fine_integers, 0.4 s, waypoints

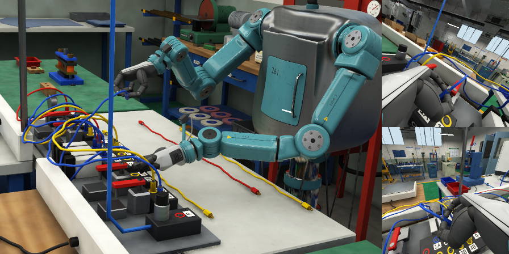R 601 -123 233, 43 51 -74, 77 -64 0, 2, tips 18 34 106, 20 58 107, 6 45 63. L 647 59 92, 71 -60 -37, -65 -76 -1, 2, tips 19 -34 106, 19 -57 106, 7 -45 63. Base. Camera 1219 1417 633, -46 -84 -28, -88 46 6
60111,-12278,23273,-24291,-11376,-9310,202,1760,3426,10632,2002,5752,10702,635,4504,6322,64669,5890,9247,21759,-8074,14825,213,1855,-3372,10645,1919,-5678,10638,653,-4493,6275,0,0,0

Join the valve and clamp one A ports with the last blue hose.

60119,-12263,23294,-24234,-11398,-9279,0,1883,4410,10136,2061,4926,10297,635,4483,6379,64926,5940,8366,21758,-8080,14831,26,1956,-4391,10120,2052,-4810,10195,651,-4495,6266,4,0,-2
